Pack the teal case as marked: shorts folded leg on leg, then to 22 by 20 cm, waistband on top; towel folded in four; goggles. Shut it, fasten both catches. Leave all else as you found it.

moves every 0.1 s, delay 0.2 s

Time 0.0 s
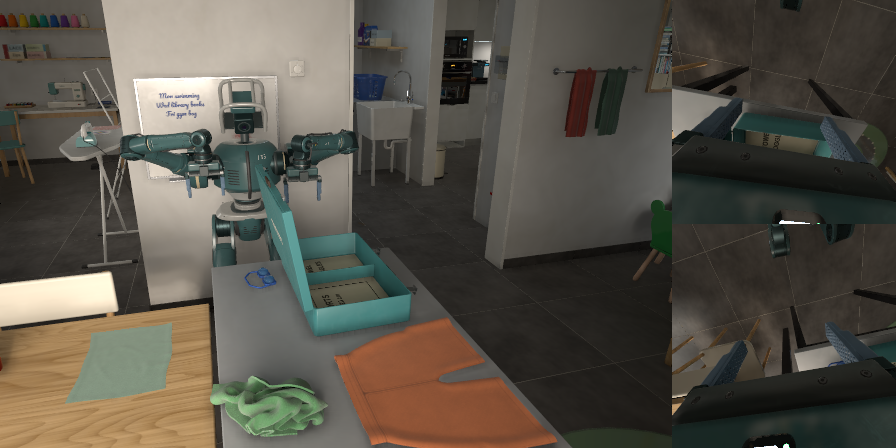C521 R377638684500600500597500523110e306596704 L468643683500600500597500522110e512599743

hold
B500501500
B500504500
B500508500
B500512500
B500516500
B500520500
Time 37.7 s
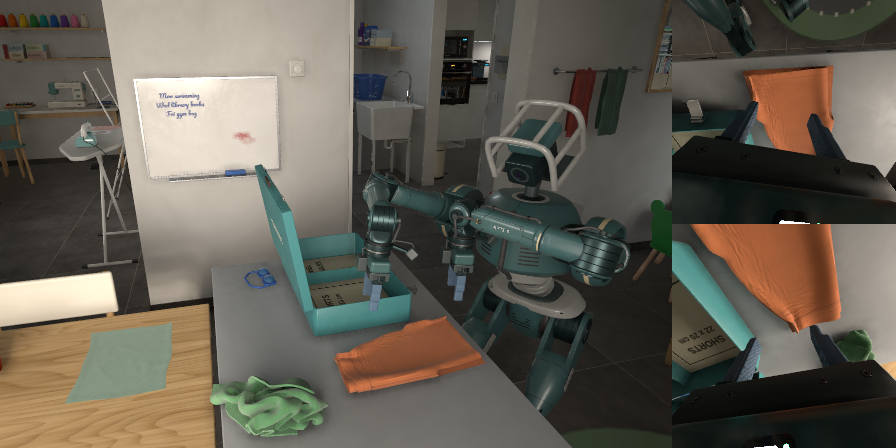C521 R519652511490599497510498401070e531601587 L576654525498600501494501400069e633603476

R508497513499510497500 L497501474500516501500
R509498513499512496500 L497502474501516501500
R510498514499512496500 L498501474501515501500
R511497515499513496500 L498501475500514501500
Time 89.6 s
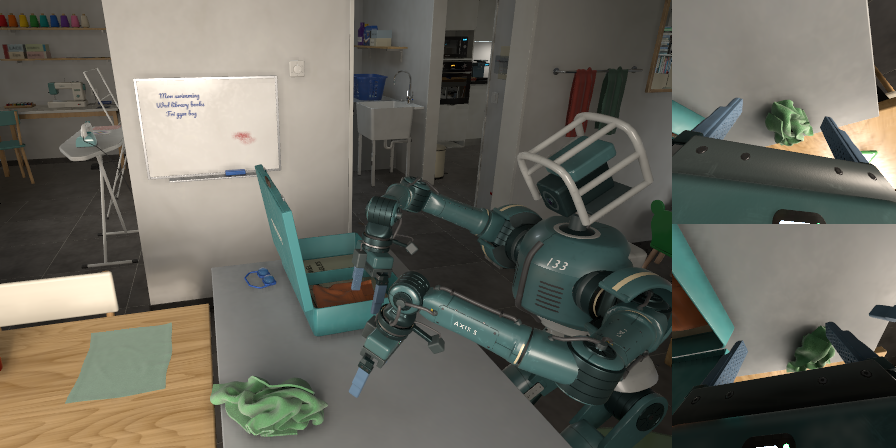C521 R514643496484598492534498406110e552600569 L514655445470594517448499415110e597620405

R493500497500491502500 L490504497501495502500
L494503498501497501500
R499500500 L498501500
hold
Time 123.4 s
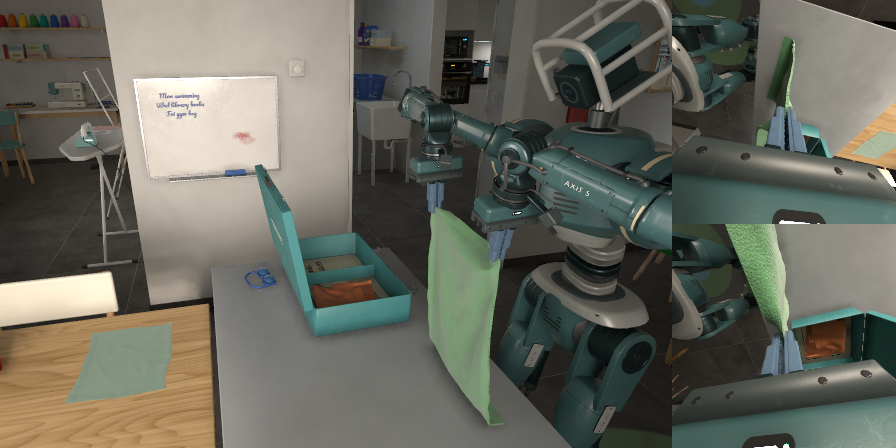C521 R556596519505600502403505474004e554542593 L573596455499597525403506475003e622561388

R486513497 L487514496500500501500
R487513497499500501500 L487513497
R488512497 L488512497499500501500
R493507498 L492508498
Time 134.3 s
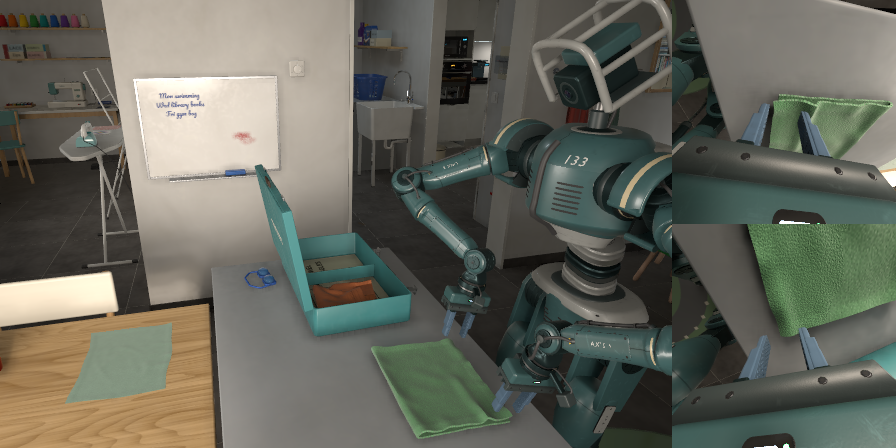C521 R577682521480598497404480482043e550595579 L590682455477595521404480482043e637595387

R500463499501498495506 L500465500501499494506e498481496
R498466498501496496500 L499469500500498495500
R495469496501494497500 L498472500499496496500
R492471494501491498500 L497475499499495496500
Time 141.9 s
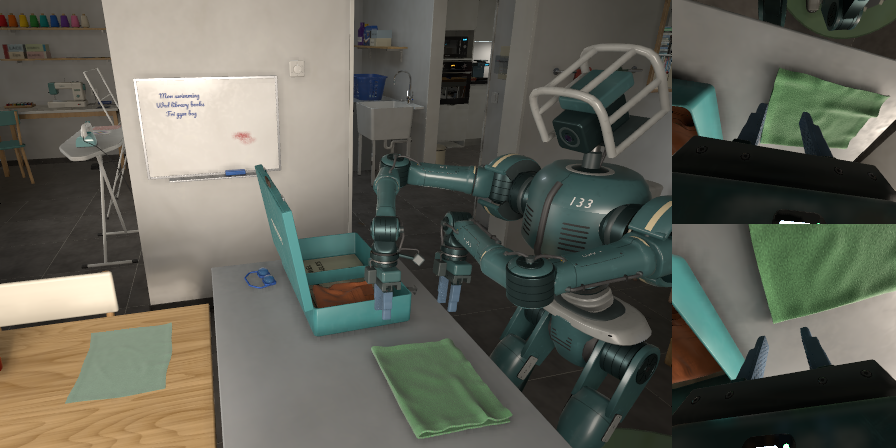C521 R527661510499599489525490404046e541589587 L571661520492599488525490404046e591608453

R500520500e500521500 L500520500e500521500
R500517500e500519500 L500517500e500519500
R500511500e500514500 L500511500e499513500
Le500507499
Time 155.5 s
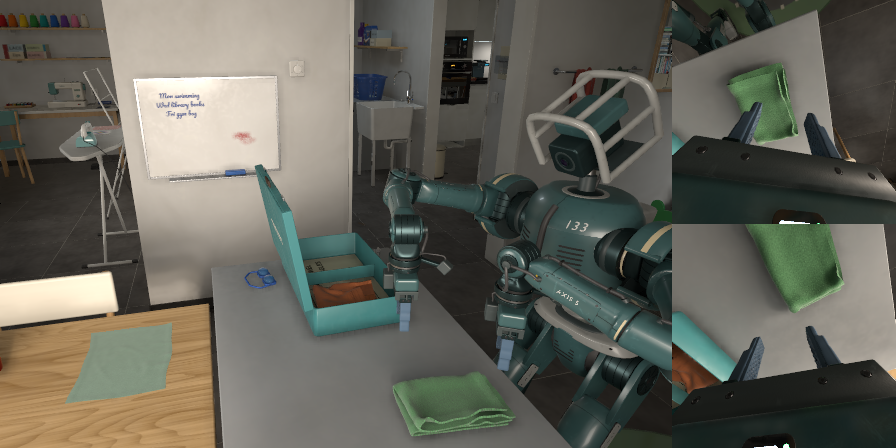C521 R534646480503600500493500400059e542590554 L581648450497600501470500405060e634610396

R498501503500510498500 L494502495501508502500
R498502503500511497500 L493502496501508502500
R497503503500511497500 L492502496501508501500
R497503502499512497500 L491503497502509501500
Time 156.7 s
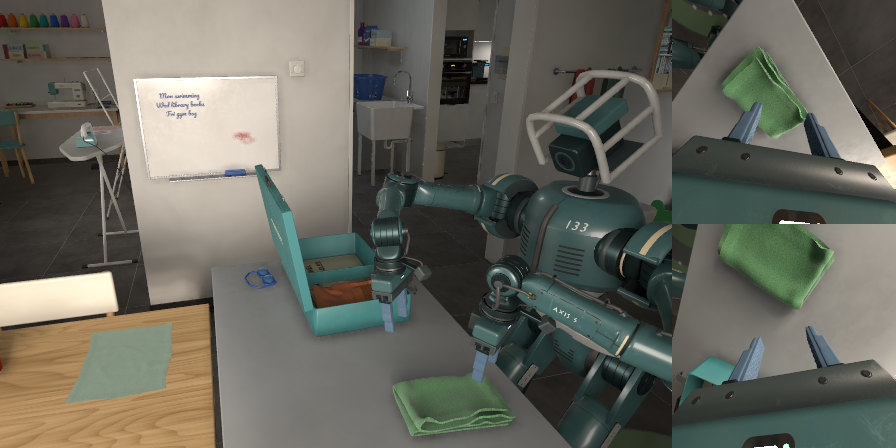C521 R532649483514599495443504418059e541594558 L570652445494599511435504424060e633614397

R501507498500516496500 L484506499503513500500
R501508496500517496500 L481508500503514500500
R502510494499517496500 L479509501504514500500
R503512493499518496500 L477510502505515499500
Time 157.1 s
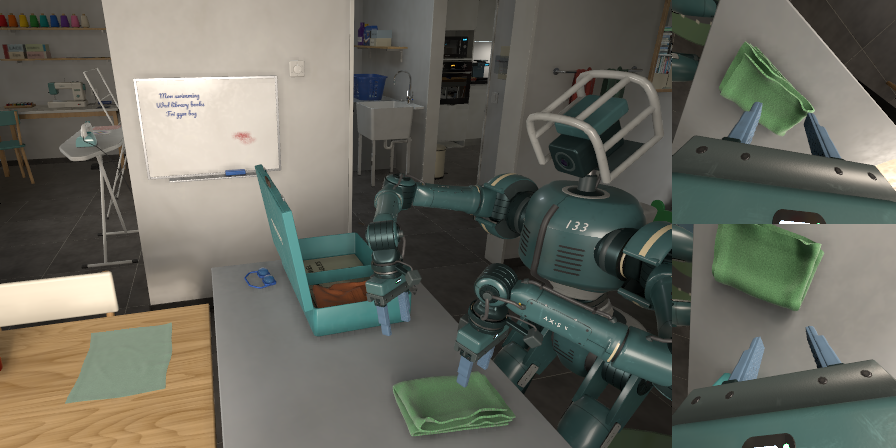C521 R532652482518598491429507430059e541595559 L565654444495599516424507436060e630615398

R503513492499518496500e500502501 L476511502505515499500
R503514490499517497500e500503499 L476513503504514499500
R503515490499516497500 L477513503503513499500
R503516491499514497500 L479514503503512500500
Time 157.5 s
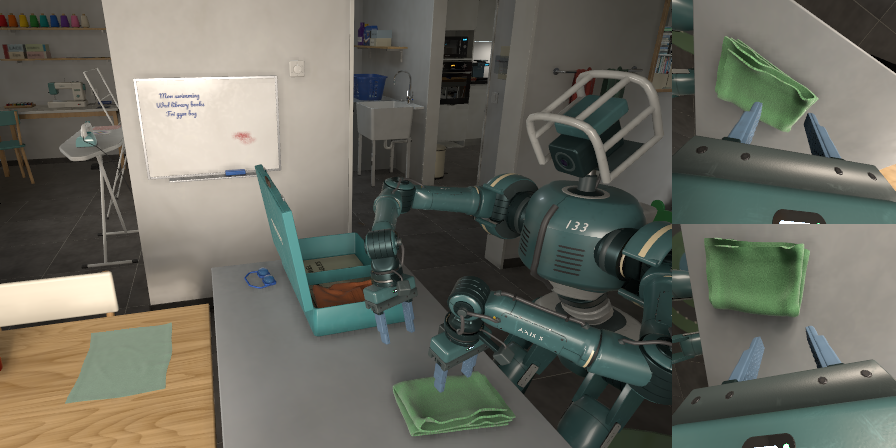C521 R533657479520597485413511451059e540597560 L555658445501597523412512455060e622618403

R502517492499512497500 L482514503503510500500
R502517493500510498500 L485515503503508499500
R502517494500508499500 L488515503502507499500
R501516495500505499500 L491515503
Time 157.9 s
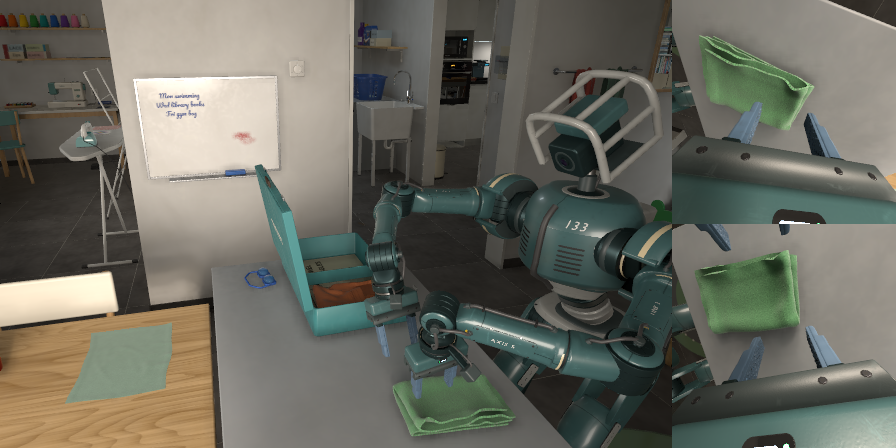C521 R534663475521596480405514471059e540601558 L546664446506596527405514471060e614620410

R501516496 L494514502500502501500
R501517497500501500500 L496516501
R501519498 L497519501e498505503
R500520498 L498521502
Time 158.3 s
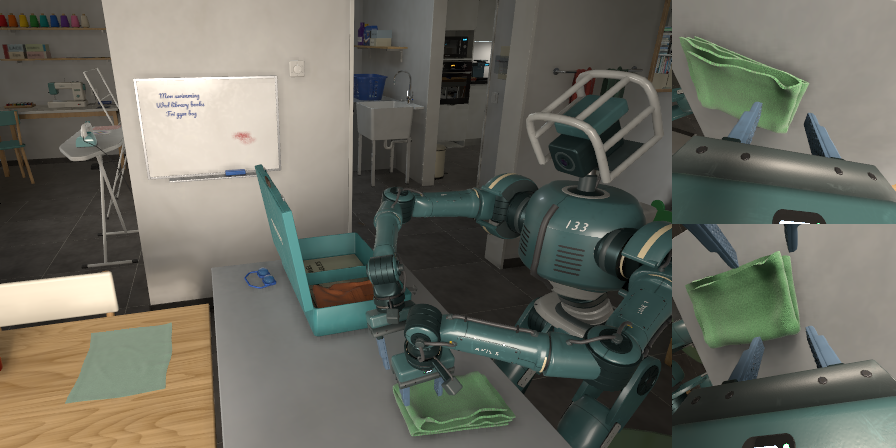C521 R535670473520596479404516478059e540604557 L542670447509595528404516478060e610622415

R500522499499500500503 L499521501500500500503
R500522499 L499522501
R500522499500500500500 L499522501
R500513499 L499514500
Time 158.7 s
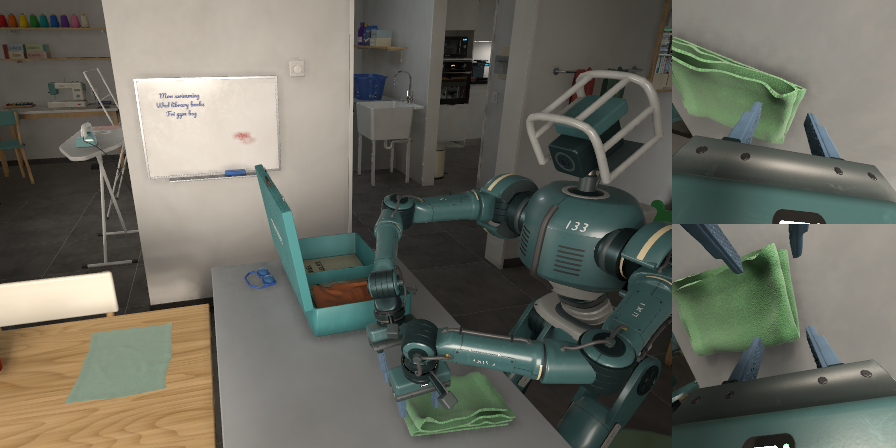C521 R535680472520595478404516479062e540610555 L541680448509595529404516479063e609626417

R500505500 L500505500
hold
hold
hold
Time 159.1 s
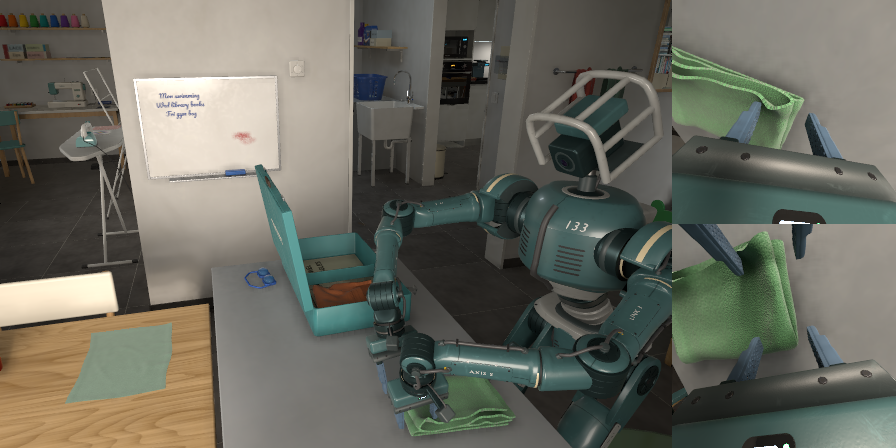C521 R535685472520595478404516479062e541612554 L541685448509595529404516479063e609628418

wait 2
R500501500 L501501500
R501503500 L501503500
R502506500 L502506501
R503508500 L503508502
R503509500 L503508502
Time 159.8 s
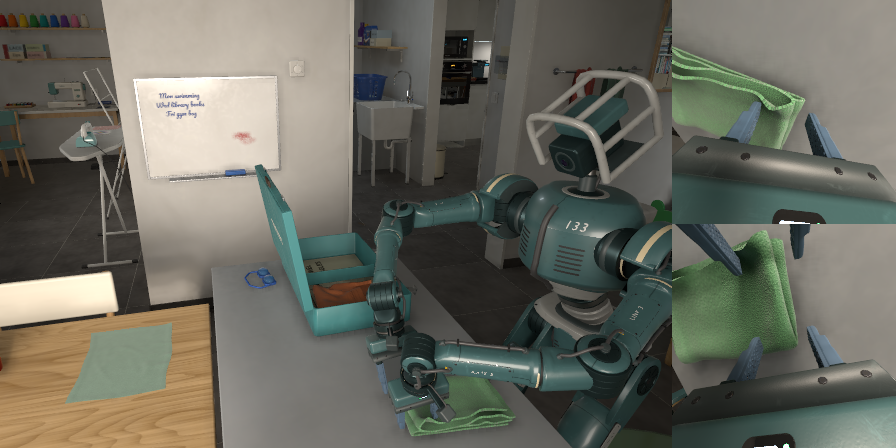C521 R535685472520595478403515479062e541612554 L541685448509595529404516479063e610628418

R502509501 L503508501
R501507501 L502507501
R501505501 L502506501
R501504500
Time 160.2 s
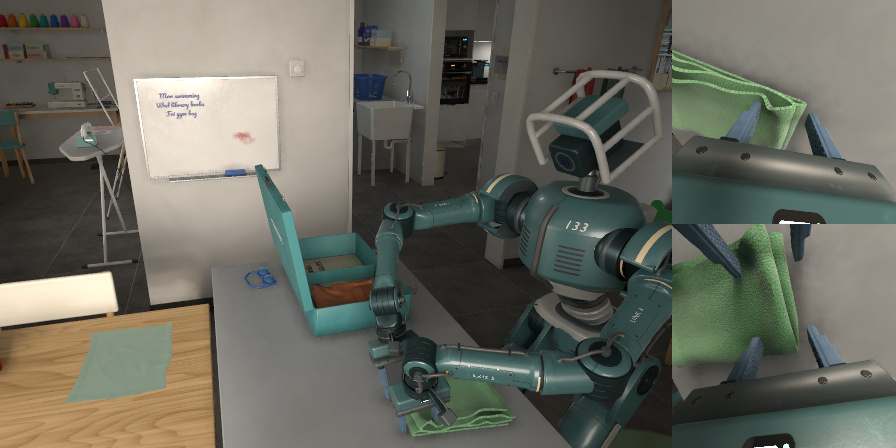C521 R536689472520595478404515479062e541614554 L542688449509595529404516479063e610630417

hold
hold
R502504501501500498495 L503505501501500497495
R504504501501500495500 L505505501501500495500
R505504501501500494495 L506505501501500494495
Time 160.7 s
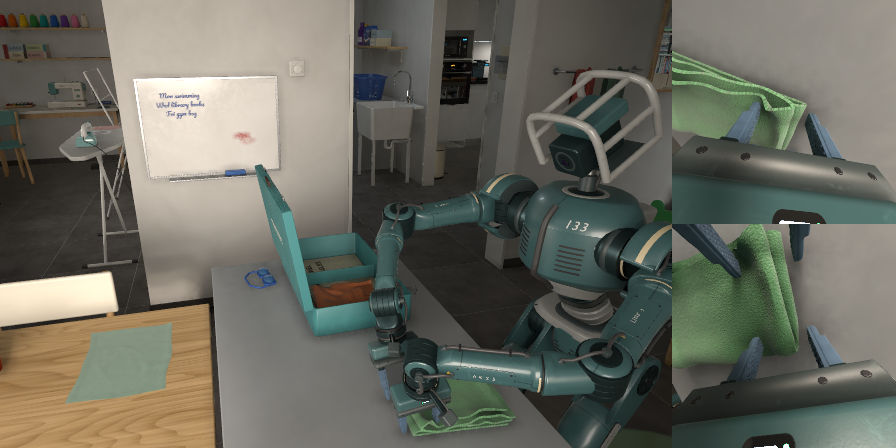C521 R537689472520595478403515479062e541614554 L542688449509595529404515479063e611630417

R506505502502500494500 L507505502501500494500
R508505502502499494495 L507505502501500493495
R509505502502499494500 L508506502502500493500
R509505501502500494495 L508506502502501493495
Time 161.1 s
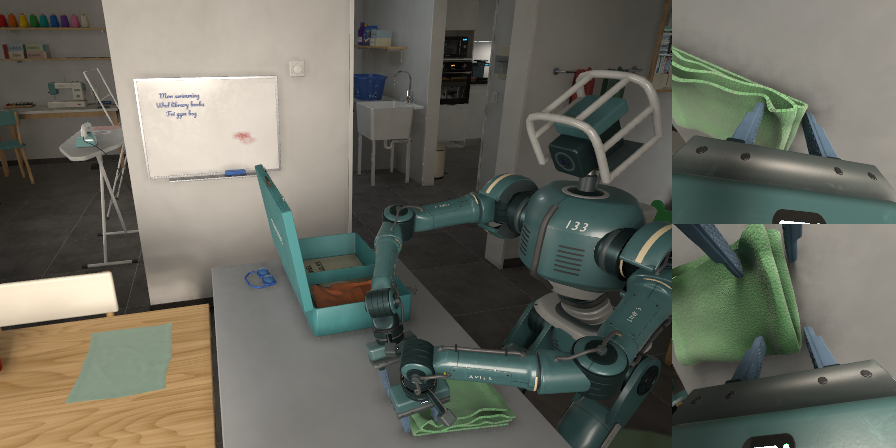C521 R537689472525594478404521479054e541616554 L543688449514595530405521478054e609630419

R509505501502500493500 L508506502501501493500
R509505501502499494495 L508506502501500494495
R510505502502499494500 L509505502501500494500
R510504501501499495495 L508505502501500495495
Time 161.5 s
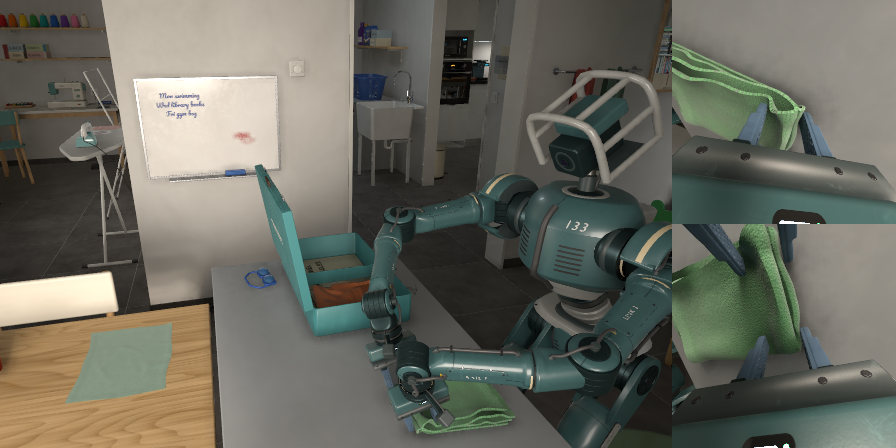C521 R538689473531593480406527480045e541617553 L544688449520593531406527479046e607629421

R509504501 L508504502
R507503501501500497495 L506504502501500497495
R506503501 L505503502
R504502500501500499495 L504502501501501498495
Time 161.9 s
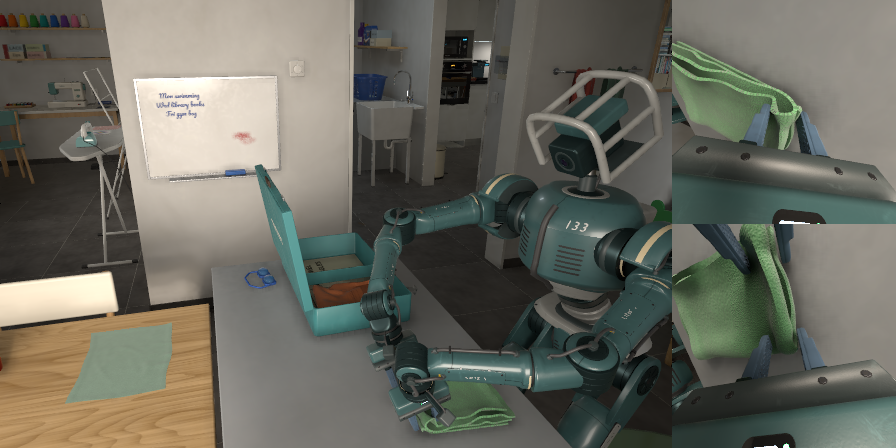C521 R540689473534592481407530480036e541617553 L546688450523592531407530479037e607630421

R504501500500499499500
R502500500500499499495 L502501500500500499495
R501500501 L502500500
R501501501500500500495 L501501500500500500495
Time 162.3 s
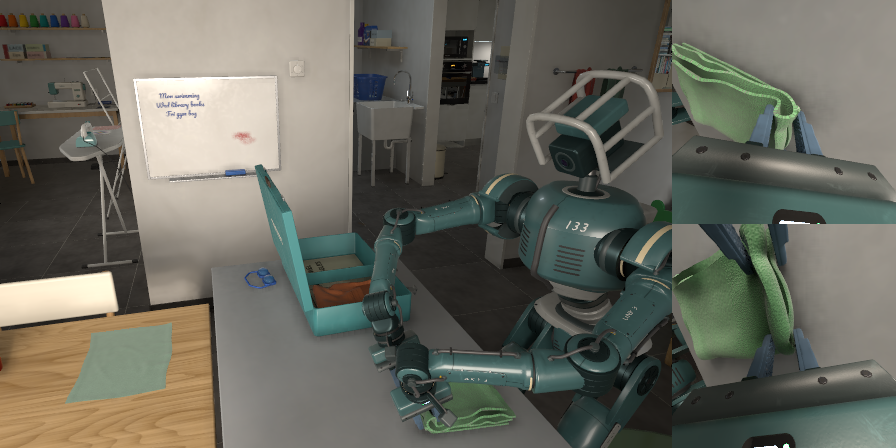C521 R541689473536592481407532480027e542618553 L547688450525591532408532480029e607630421

hold
R500501500500500500495 L501502499500500500495
hold
R500501500501500500495 L501502500500500500495
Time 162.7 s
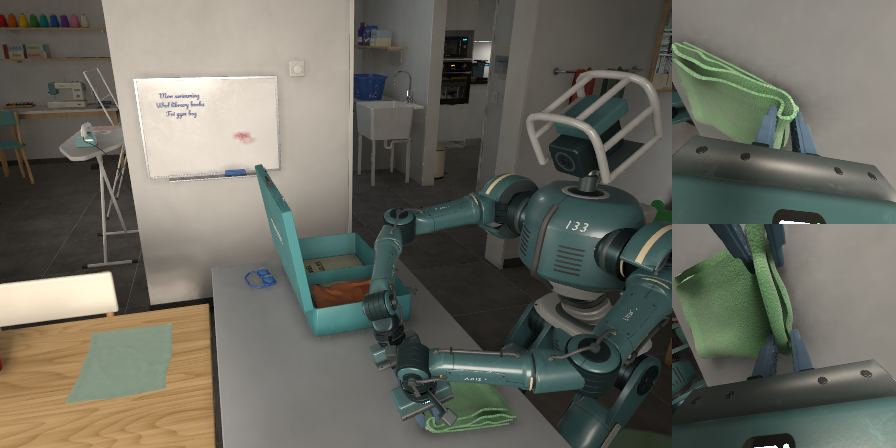C521 R542689473536591481408532479019e541618553 L548688450525591532408532480020e608630421

hold
R500502500500500500496 L500502499500500499496
hold
L500503499499500500497
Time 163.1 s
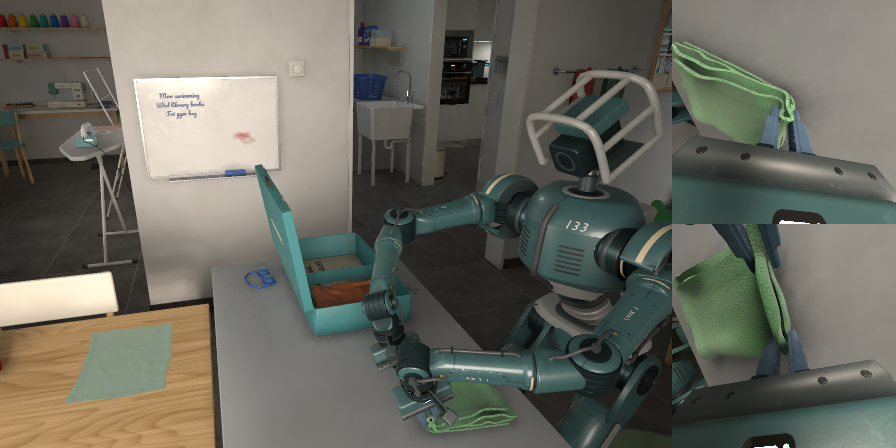C521 R542688473536591482408532479011e542617553 L548687450525591532408532480011e608630421

hold
R500502500501500500497 L500503499500500500497
hold
hold
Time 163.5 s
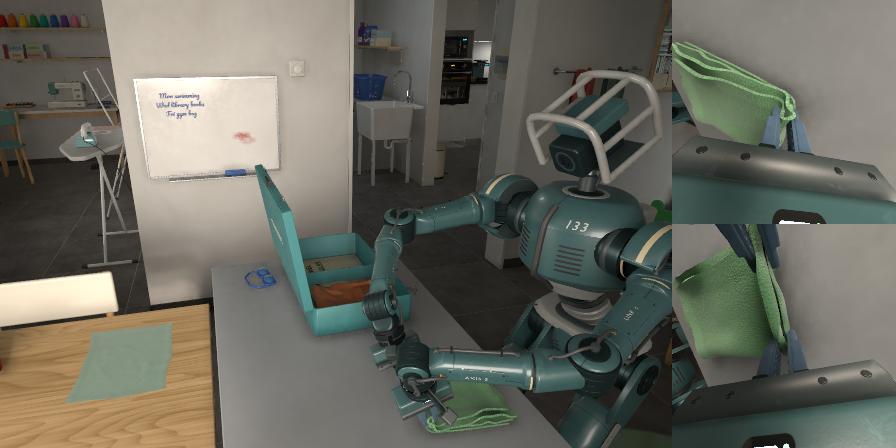C521 R542688473536591481408532479011e541618553 L548687450525591532408532479010e608630421

R502493501500500502500 L503494500499500502500
R504485502499500503500 L505486500499500503500e509492486
R505479502499500504500 L505480500499500504500
R505478502499501504500 L505478501499500504500
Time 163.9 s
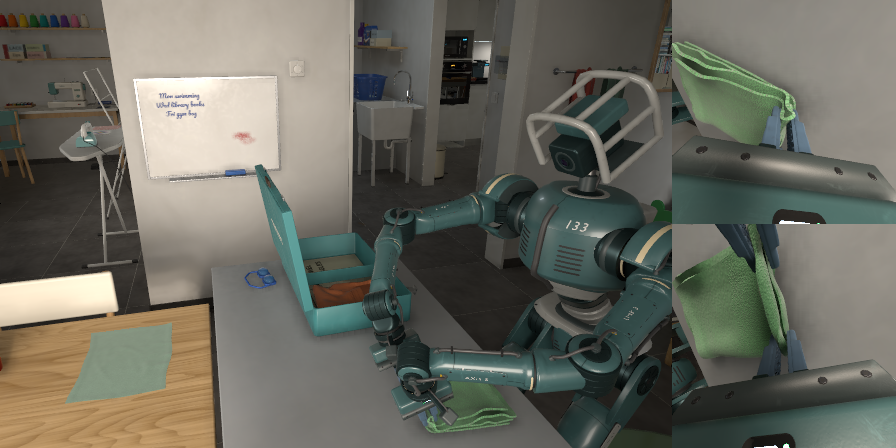C521 R542688473535592482407532479010e541617553 L548687451524592532407532480010e608630420

R506477502499500504500 L506477501499500504500
R506476502499500504500 L507476502499500504500
R507474502499499505497e499477506 L507474502499499504500e505495492
R508472502499499505500 L507472502499499505500e510488487
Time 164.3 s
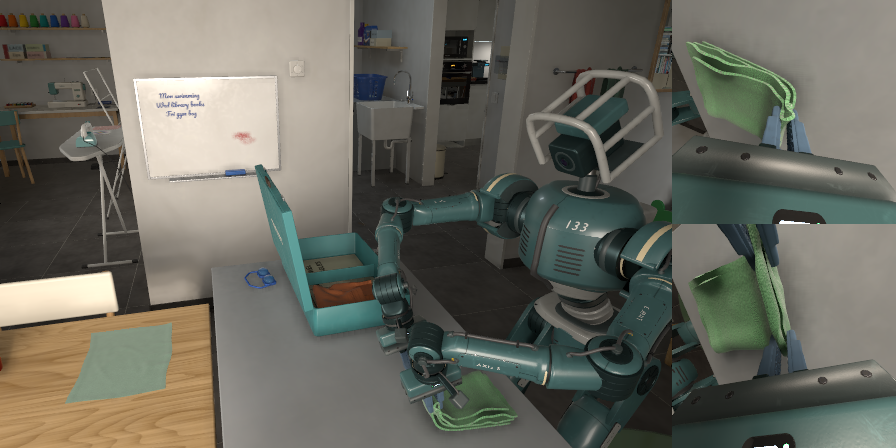C521 R544678474530593480406526479010e540610557 L550678451519593531406526479010e613626414

R508470502499498505500 L509472502499499505500
R508469502499498505500 L510470502499498505500
R507468502499498504500 L509469502499497504500
R507468503500497504500 L509469502499497504500
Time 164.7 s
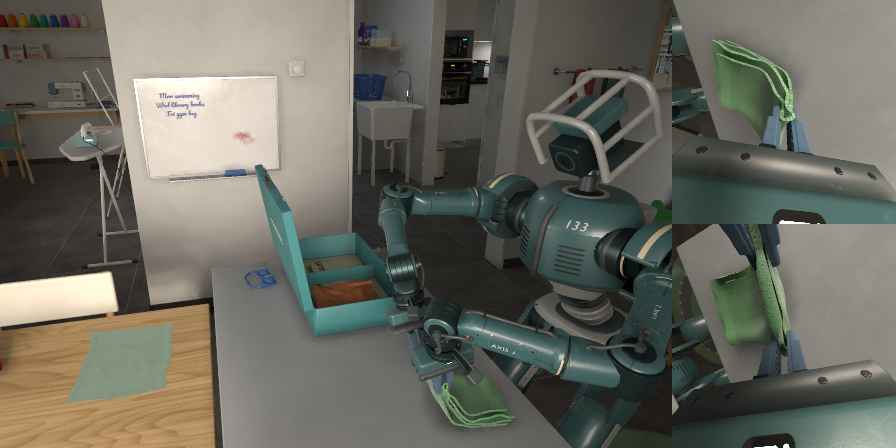C521 R547667475523595479404518477009e540601560 L554666452512595529404518477010e617621408

R506468503500497504500 L508469503499497504500
R505468503499496504500 L508469504499497504500
R503469507499496504500 L507469508499497503500
R501469510499496503500 L506469511500496503500
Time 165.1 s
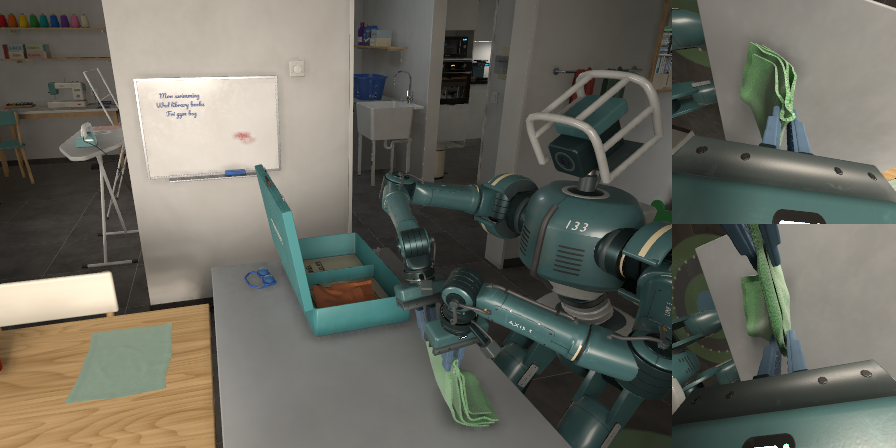C521 R550653476518596478404512474009e541593562 L558653453504596528404512473010e621617404

R500470514499495503500e504482514 L505470515499496503500
R500471516499495503500 L504471518499495503500
R499472519499495503500 L503472521499495502500
R498472521499494502500e502494511 L501473523499495502500e491481507
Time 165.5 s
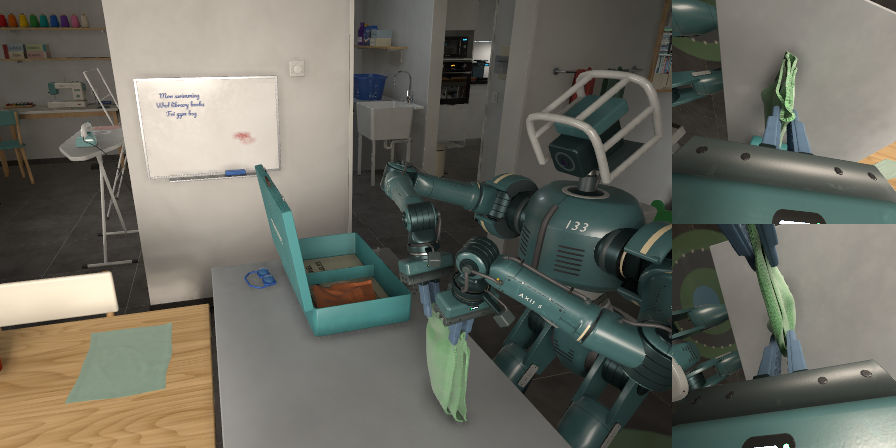C521 R551639480515596478406507468009e542587567 L560640457498596527406507468010e621611404

R498474522500494502500e504491520 L500475525499494502500
R497476523499494502500 L500476525499494502500
R497478524499494502500 L500477525499494502500
R496480524500494502500 L499479526500494502500
